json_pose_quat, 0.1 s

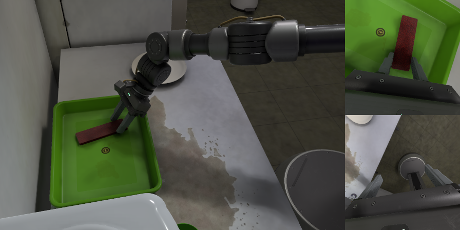R 448 90 1129, 0 0 -100, 0 -100 0, 110. L 700 592 760, 28 51 -81, 87 -49 0, 45. Camera 181 1109 1521, 38 -60 -71, -83 -56 3
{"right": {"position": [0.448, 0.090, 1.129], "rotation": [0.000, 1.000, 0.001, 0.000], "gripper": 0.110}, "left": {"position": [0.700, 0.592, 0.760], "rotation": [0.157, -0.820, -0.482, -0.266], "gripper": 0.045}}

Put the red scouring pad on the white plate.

{"left": {"position": [0.700, 0.591, 0.780], "gripper": 0.036}}
